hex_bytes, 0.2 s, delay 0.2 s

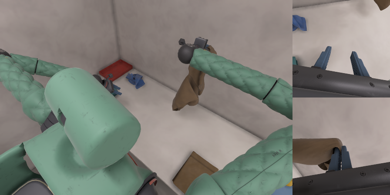R 319 440 783, 64 24 73, 16 -97 19, 4. L -211 866 880, 68 69 23, 29 3 -96, 49. Base. Camera 1124, 0 73 68, 100 0 0

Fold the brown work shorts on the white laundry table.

9537FC7D27D57F0809FFF7F37E37F47B88338088D4800800800
